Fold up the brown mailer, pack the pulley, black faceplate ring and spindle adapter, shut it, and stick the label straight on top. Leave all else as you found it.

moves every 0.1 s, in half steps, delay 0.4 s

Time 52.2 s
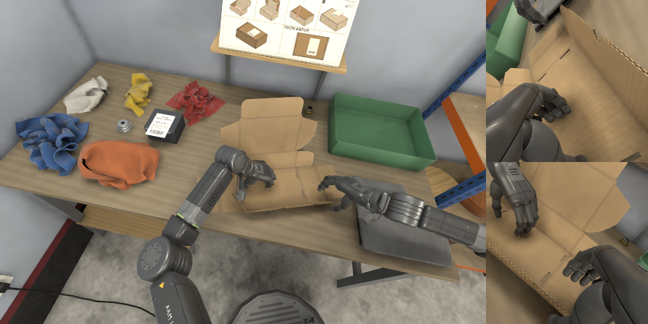C557 R581665327472596507461482590057t515511624i521583625m504583625r488583622l472585609e678633275 L524679344496599512401498485061t515492624i521417625m504415625r487414622l473412609e464644273

Li500494500
hold
Li499493500
R500500500
hold
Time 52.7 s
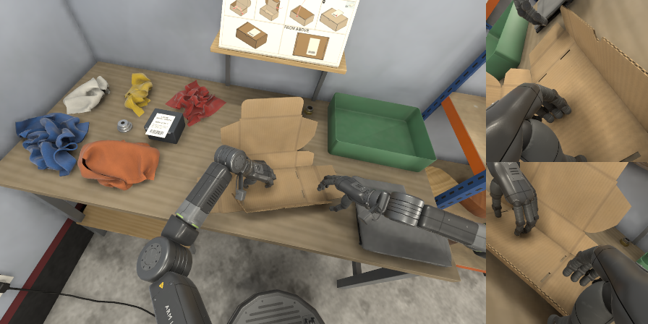C557 R580665327473596507461482590057t515511624i521583625m504583625r488583622l472585609e677633275 L524679344497599512401499486061t515492624i521417626m504415625r487414622l473412609e464644273

R501512508 Li499493500
R503540526 Li499492500
R502558544
R497544562e481514518
R486516572
R472496572 Li500492500
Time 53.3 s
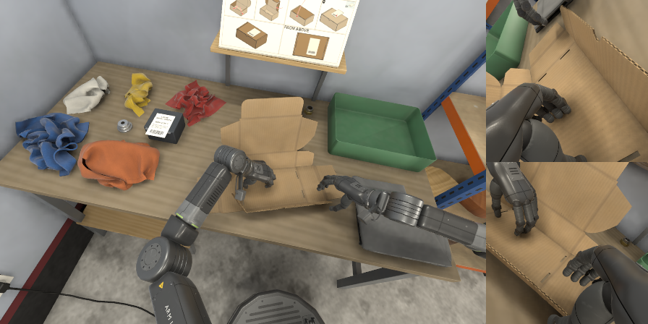C557 R580666327473596507461482590057t515511624i521583625m504583625r488583622l472585609e677634275 L524679344497599512401499486062t515492624i521416625m504415625r487414622l473412609e464644273

R456490561 Li500491500
R441484547
R432484528t500502500
R427490511t500503500 Li499491500
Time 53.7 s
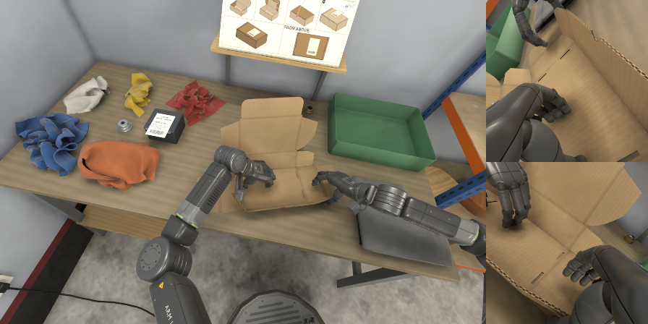C557 R580674338473596507461482590058t515510624i521583625m504583625r488583622l472585609e674637278 L524679344497599512401499486062t515492624i521416625m504415625r487414622l473412609e463644272

R428494497
R443500486t501503500
R476502488e485502509
R537498502500500500500t502502500
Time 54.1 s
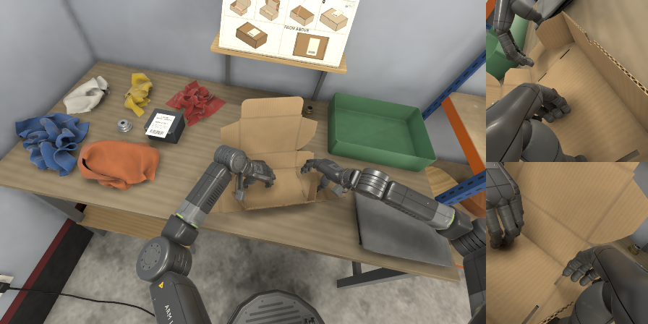C557 R569672348473596506460483590059t514509624i521583625m504583625r488583622l472585609e663639288 L524679344497599512401499486062t515492624i521415625m504415625r487414622l473412609e463644273

R585492521497494496500
R606494538494484491500t502500500 Li500493500
R598500547493474485500t500499500
R585506552491470481500t500498500
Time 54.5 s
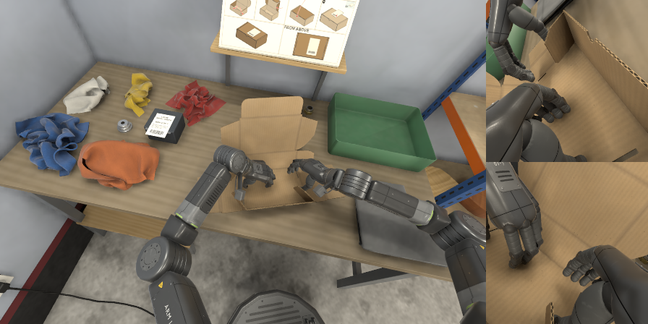C557 R558672346473596507460482590057t514511624i521583625m504583625r488583622l472585609e654642292 L524679344497599512401499486063t515492624i521414625m504415625r487414622l473412609e463644273

R571508554491468481500
R561510558491468481500
R551508560493470483500
R533504557496478487500
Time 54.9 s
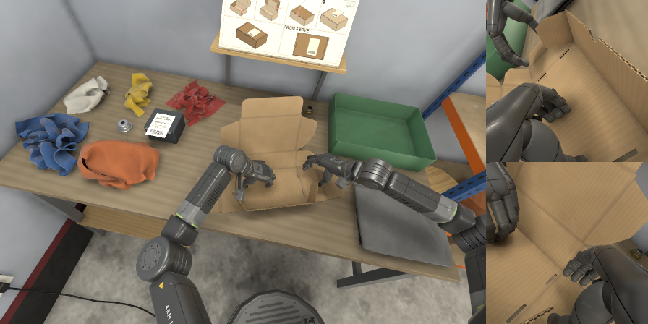C557 R576671352478598502451488586056t516512624i521583625m504583625r488583622l472585609e664635288 L524679344497599512401499486063t515492624i521414625m504415625r487414622l473412609e463644272

R516502554497486492500 Li500493500
R502502555499494496500
R492500546
R478498524
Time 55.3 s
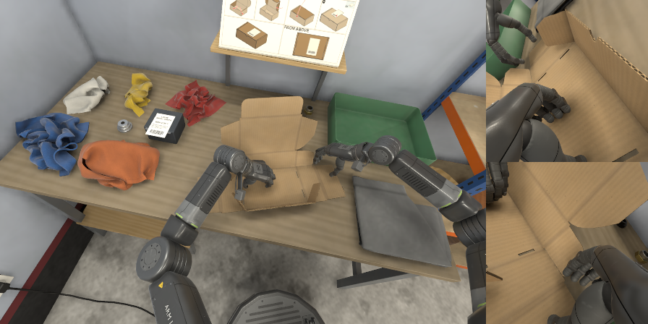C557 R589673363491599492433500574057t515511624i521583625m504583625r488583622l472585609e661631292 L524679344497599512401499486063t515492624i521414625m504415625r487414622l473412609e463644272

R469498499
R468498481500504502500e502496500
R474500466499508506500
R485504452502516514500 Li500494500
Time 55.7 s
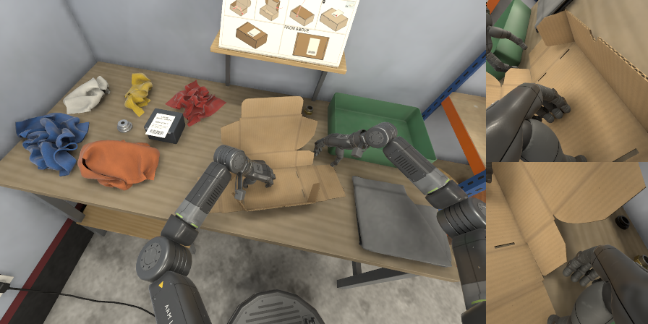C557 R591674374495599490429503570057t515511624i521583625m504583625r488583622l472585609e652630298 L524679344497599512401499486063t515492624i521414625m504415625r487414622l473412609e463644272

R493508438506524519500
R488508431506530523500
R475504431508530523500
R458500434508530521500
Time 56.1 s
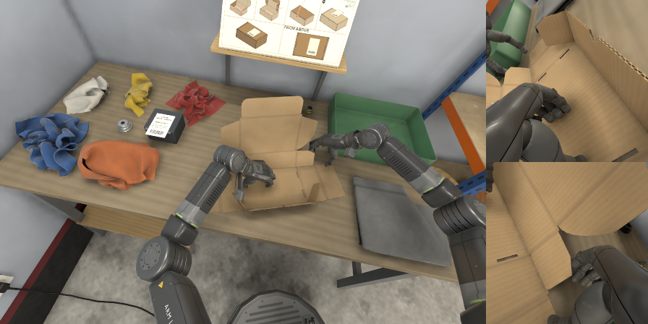C557 R585674372493599490430502572057t515511624i521583625m504583625r488583622l472585609e652630298 L524679344497599512401499486063t515492624i521414625m504415625r487414622l473412609e463644272

R443496441507528517500
R427494456504522511500
R424496473501512506500 Li500495500
R431500490i501499500e456516528
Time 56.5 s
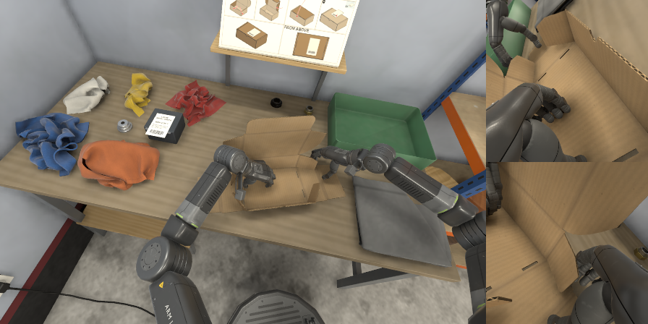C557 R582675359478598498446490583057t515511624i521583625m504583625r488583622l472585609e664634288 L524679344497599512401499485063t515492624i521414625m504415625r487414622l473412609e463644272

R465500500e477504518
R527494503500500500500e521488490
R580480502500498500500e561470465
R600462502502490500500i500501500
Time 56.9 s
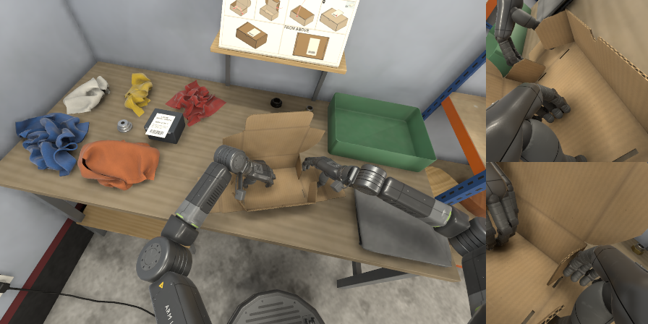C557 R569674350470595505460483590057t515511624i521583625m504583625r488583622l472585609e662639288 L524679344497599512401499485063t515492624i521414625m504415625r487414622l473412609e464644272

R584446501506482497500 Li500496501
R549432503509472494500
R517430503509466492500 Li501496501
R499440504509462494500
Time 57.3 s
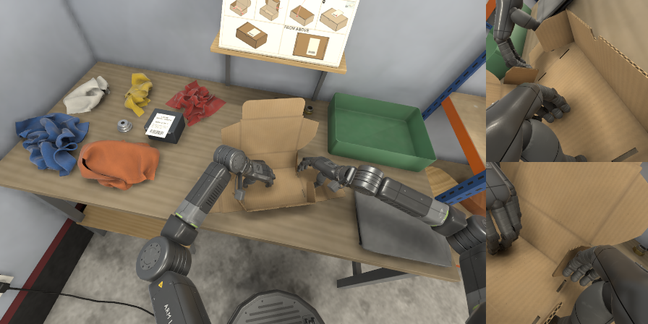C557 R568674350470595505460483590057t515510624i521582625m504583625r488583622l472585609e664638287 L524679344497599512401499486063t515492624i521413625m504415625r487414622l473412609e463644272

R492456501509462496500 L498520498
R490470502510462500500 Li501496500
R489480504511464502500
R487488504511464504500
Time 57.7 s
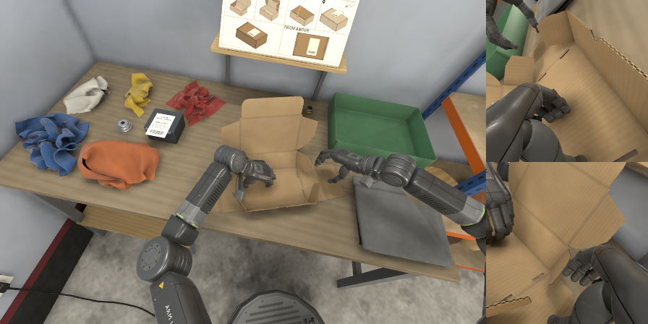C557 R582661351472596505445480581058t515510624i521583625m504583625r488583622l472585609e672629283 L524679344497599512401499485063t515492624i521414626m504415625r487414622l473412609e463644272

R487494504511462504500
R487498504509462504500
R487500504509462506500 Li500496499
R485502505509462506500
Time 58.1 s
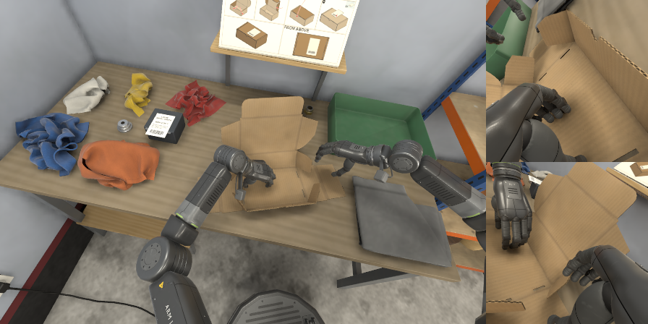C557 R581654351471596504426475563058t515510624i521583625m504583625r488583622l472585609e671628285 L524679344497599512401499485063t515492624i521414626m504415625r487414622l473412609e463644273

R487502506509462506500
R487504506509464506500
R485504505510464508500e463510523 Li500497501
R484504503508462509500
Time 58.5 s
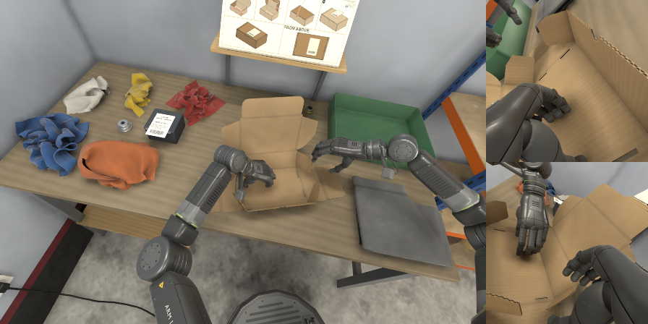C557 R578654352468595503415470543058t515510624i521583625m504583625r488583622l472585609e666631288 L524679344497599512401499485063t515492624i521414626m504415625r487414622l473412609e464644273

R485502505509462506500
R485504507509464506500 Li501497501
R487504504507468507500
Li501498501
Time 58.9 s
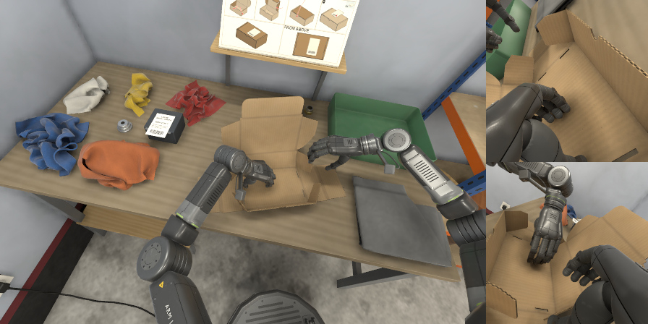C557 R575655353462592499409462515058t515510624i521583625m504583625r488583622l472585609e659634292 L524679344497599512401499485063t515492624i521414625m504415625r487414622l473412609e464644273

R498498500
hold
Li500498500
Rt506494500i500505500m500506500r500505500l502497501
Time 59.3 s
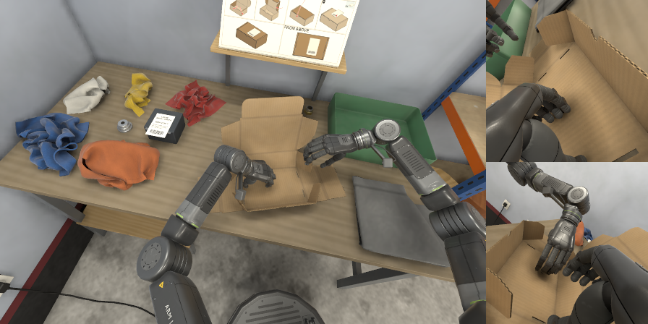C557 R572655354457590494410457489058t515510624i521583625m504583625r488583622l472585609e650635297 L524679344497599512401499485063t515492624i521414625m504415625r487414622l473412609e464644272

Rt512491502i499502501m500513501r500513499l502508498
Rt511484500i499503501m500513501r500513499l501511497
Rt510480497i499502501m500513500r500510499l500511496
Rt510476492i500504500m500512499r500506500l499508497
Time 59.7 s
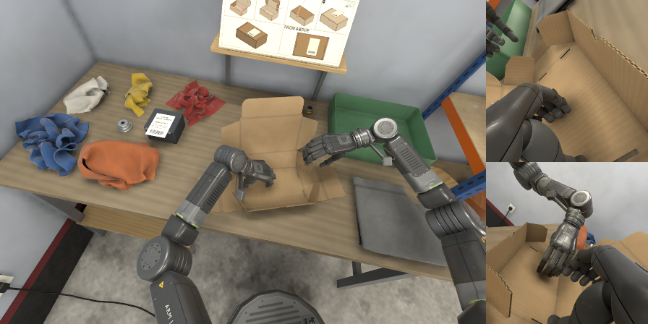C557 R572655354457590494411457487058t515510624i521583625m504583625r488583622l472585609e649635298 L524679344497599512401499485063t515492624i521414626m504415625r487414622l473412609e464644272

Rt510479491i500505500m500510499r500504500
Rt510483491i500504500r500504501
Rt508487492i500503500r500504500l500502499
Rt508492494i500503500r500504500l500502499
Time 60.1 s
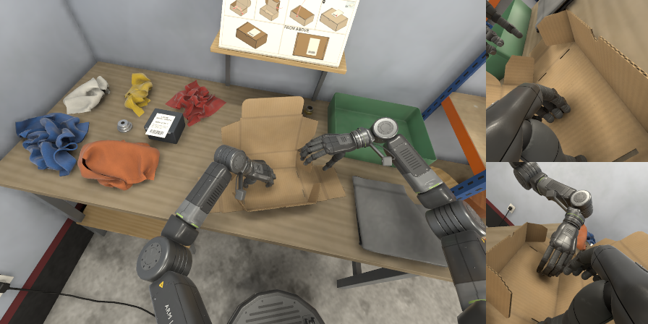C557 R572655354457590494411457487082t527495625i521587626m504597626r488596621l474594606e649635298 L524679344497599512401499485063t515492624i521414625m504415625r487414622l473412609e464644272

Rt511495494i500503500r500504500 Li500499501
Rt511495493i500503500
Rt512496493i500503500r500502500l500501500
R500500500500498500500t511498494i500503500r500501500
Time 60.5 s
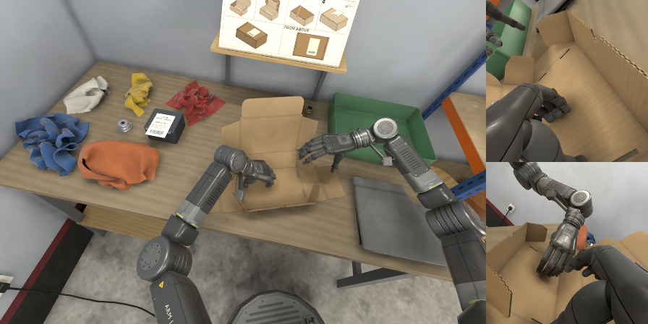C557 R572655354457590494411457487096t540472615i521592626m504606625r487602622l473599605e649635298 L524679344497599512401499485063t515492624i521414625m504415625r487414622l473412609e464644272

Rt510500495i500503499l500502499
Rt511501494i500504499l499503499
R498498498t510501495i500504499 Li501498500
R490510500i500501500
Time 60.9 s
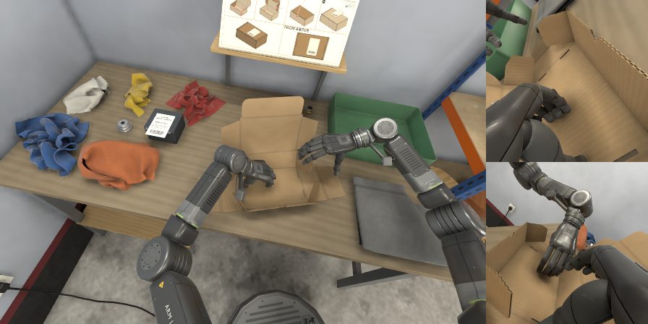C557 R572655354457590494411457487096t553469609i521596626m504606625r487606622l473601604e649635298 L524679344497599512401499485063t515492624i521414626m504415625r487414622l473412609e464644272

R478526504t504501498i500501500
R472538505t507501496i500501500
R471538507t508501496i500502500
R470538505t506501497i500503499 Li500499500
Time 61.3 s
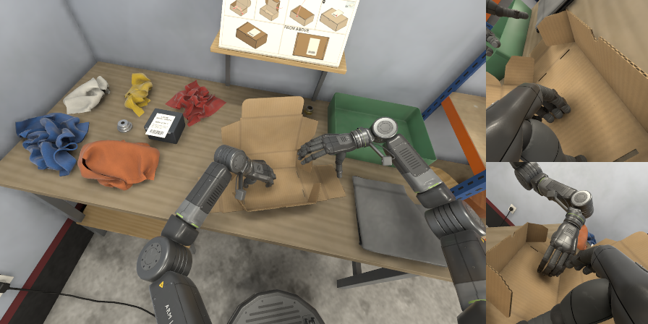C557 R572655354457590493411457487096t567469602i521601625m504606625r487607622l472603603e648635298 L524679344497599512401499485063t515492624i521414626m504415625r487414622l473412609e464644272

R473540507t508501493i500503499
R476542504t510498489
R478542504e480512504
R484544503
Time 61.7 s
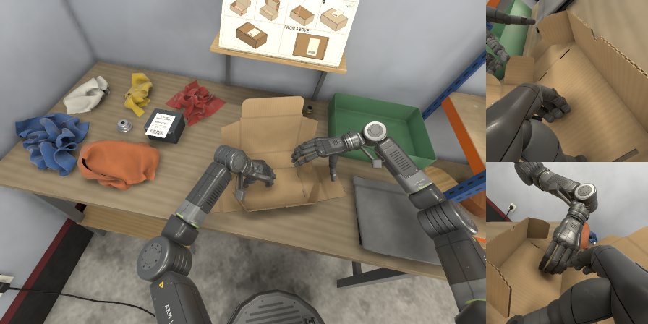C557 R567662355457590493411457487096t575472599i521603625m504606625r487607622l472604602e644638299 L524679344497599512401499485063t515492624i521414625m504415625r487414622l473412609e464644272

R491546504t506501495
R496546501t506502494
R498542500t507502493
R499536496t510503488 Li501500501
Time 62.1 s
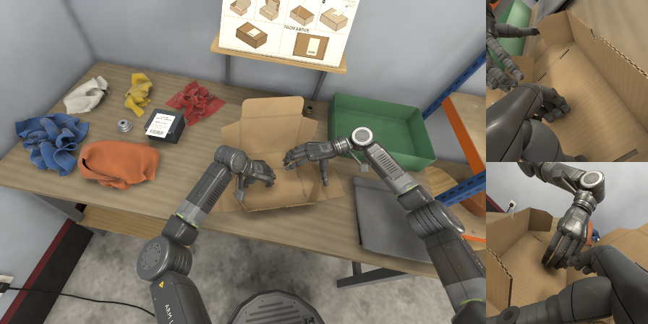C557 R562670357457590493411457487096t586474590i521604625m504606625r487607622l472604602e639641299 L524679344497599512401499485063t515492624i521414625m504415625r487414622l473412609e464644272

R499530494t512505487
R502522487t508504490
R503522481t506503492 Li501500501
R504524475t508503486
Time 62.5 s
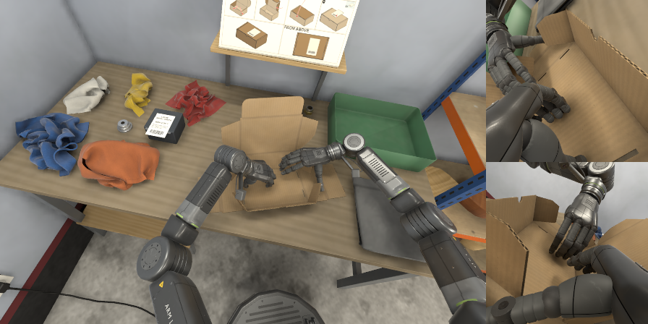C557 R561679357457590493411457487096t593476584i521604625m504606625r487607622l472604602e637644299 L524679344497599512401499485063t515492624i521414625m504415625r487414622l473412609e464644273

R502518475t510507482
R504518475t509506484
R502518477t505504487
R502520479t503502490
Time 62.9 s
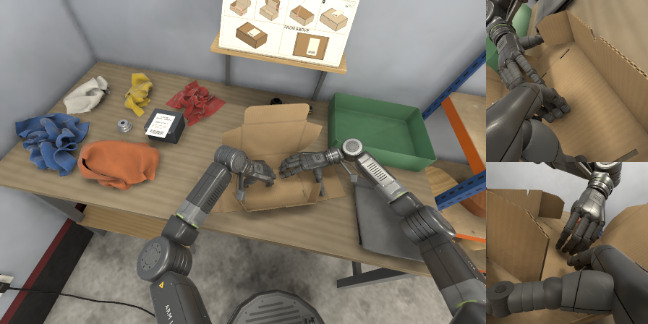C557 R561683355457590494411457486096t605483572i521604625m504606625r487607622l472604602e638647297 L524679344497599512401499485063t515492624i521414625m504415625r487414622l473412609e464644273

R501520482t504502484e513506492
R501524484t505508477e509504494
R503528485t504509476e505508493
R502528487t501508475e501514492
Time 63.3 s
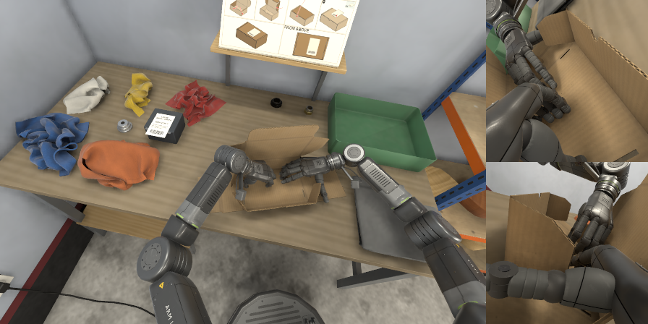C557 R562684351457590495411457486096t616494556i521604625m504606625r487607622l472604602e642649295 L524679344497599512401499485063t515492624i521415626m504415625r487414622l473412609e464644273

Rt500507480l501500500e499514492
Rt500504489
Rt500498505
Rt500494514
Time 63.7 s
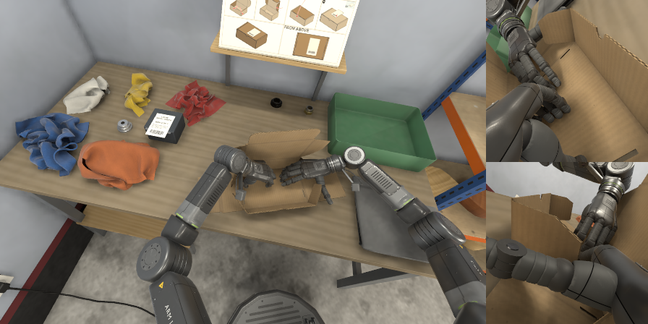C557 R562685349458590496411457486090t622500532i521604625m504606625r487607622l471604602e644649294 L524679344497599512401499485063t515492624i521414626m504415625r487414622l473412609e464644273

Rt500494514i501504498m500491500r500494501
Rt500497510r500492501
Rt499498506r500492501
Rt499496506i500505498r500494500
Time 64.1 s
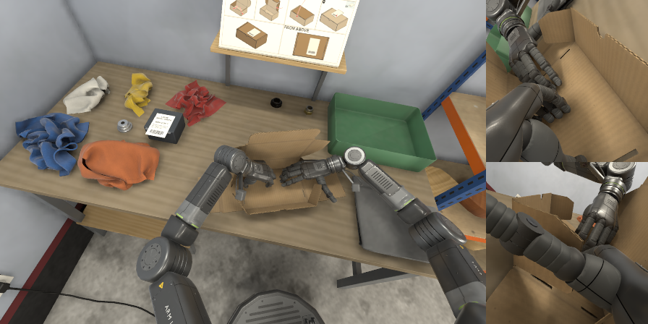C557 R562685349458591496411458485083t622507514i521604625m504606625r487607622l471604602e644649294 L524679344497599512401499485063t515492624i521414626m504415625r487414622l473412609e464644273

Rt498495505r500495500
Rr500495500
Rt500499497r500495499 Li502501500
hold
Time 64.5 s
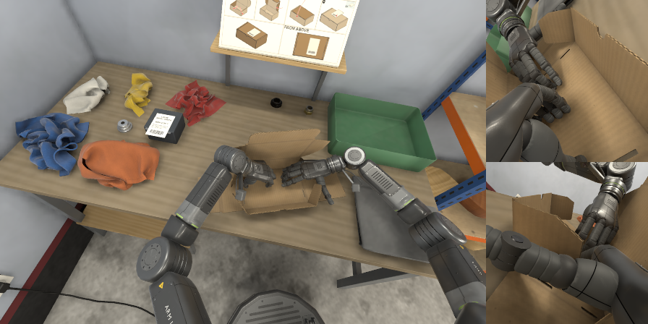C557 R562685349458591496410458485084t623503531i521604625m504599625r487601622l471604602e644649294 L524679344497599512401499485063t515492624i521414626m504415625r487414622l473412609e464644273

hold
Rt500501496
Rt500500498
Rt500500499
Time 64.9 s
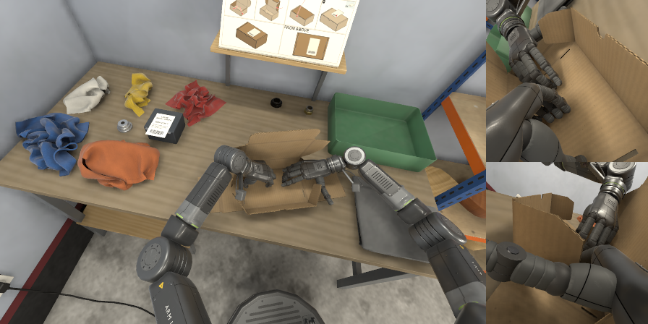C557 R562685349458591496410458485089t621498536i521606624m504598625r487593622l471604602e644649294 L524679344497599512401499485063t515492624i521414626m504415625r487414622l473412609e464644273

hold
Ri500497501m500497500r500496500
Ri501501499 Li501501501
hold
Rm500497500
Ri500505498m500495501
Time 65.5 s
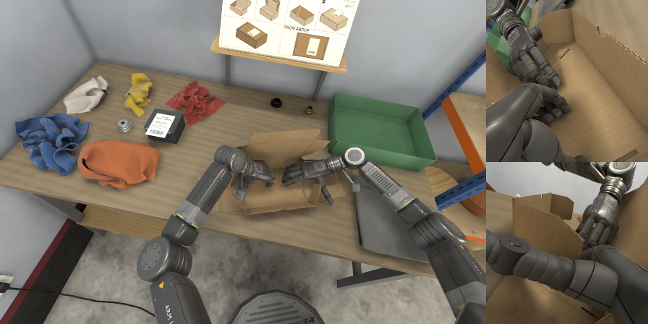C557 R562685349458591496410458485087t622501531i521606624m504598625r487591621l471604602e645649294 L524679344497599512401499485063t515492624i521414625m504415625r487414622l473412609e464644273

Rm500494501
Rm500493501
Rm500492501
hold
Rm501492500
hold
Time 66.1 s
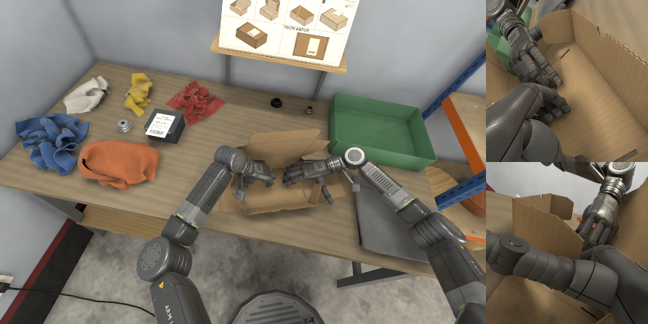C557 R562685349458590496411457485085t622501531i522604625m504596625r488587621l471604602e644649294 L524679344497599512401499485063t515492624i521414626m504415625r487414622l473412609e464644273

hold
Rm501492499 L499476494i501500500r500502500l500503500
Rm501493499 L500432490499498504500t500492500i500504500m500502500
Rm501494499 L501396486502488500500t501481498i499509499m500505499e476456504
Rm500495499 L500394478501480494500t502470495i499515499m500509499
Rm500496500 L497414472502472489500t500504500i500499500m500501500
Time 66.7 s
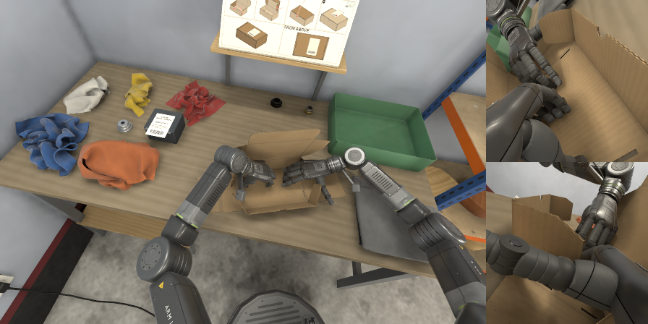C557 R562685349457590496411457486084t622501531i522605625m504594626r488587621l471604602e644649294 L524679344497599512401499485063t515492624i521414626m504415625r487414622l473412609e464644273

R503528491494500499500m499497501 L497432470503466485500
Rm499498502 L495450470503462485500
Rm498499502 L497456472503462485500
L500462476503464485500
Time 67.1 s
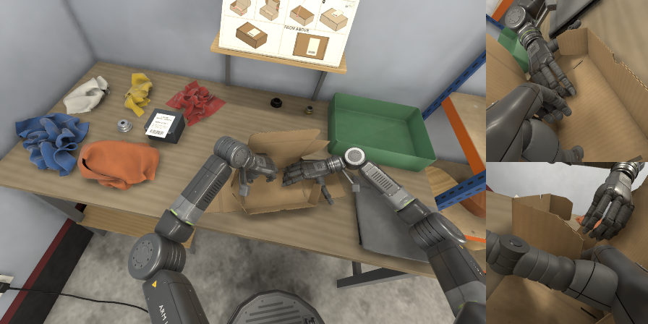C557 R562685349457590496411457485084t622501531i522605625m505594625r488587621l471604602e645649293 L524663341497599512402499478039t516475623i521423625m504419625r487416622l473415609e460638273

Rm498499502 L502468479503464485500
L507472484505464485500t500501500
L510474490507464484500
Rm500499501 L518478497507464484500
